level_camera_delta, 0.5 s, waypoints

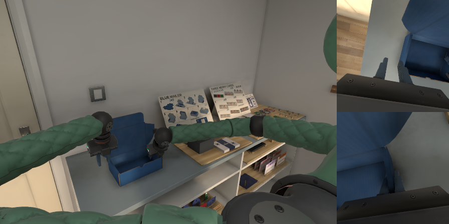R -92 581 868, -31 84 45, 82 0 58, 10. L -286 474 672, -14 97 20, 81 0 58, 28. Base. Camera 604, 0 34 94, 100 1 0

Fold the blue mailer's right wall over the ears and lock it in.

R500523500500500501498 L484483464487500490491 B500500500
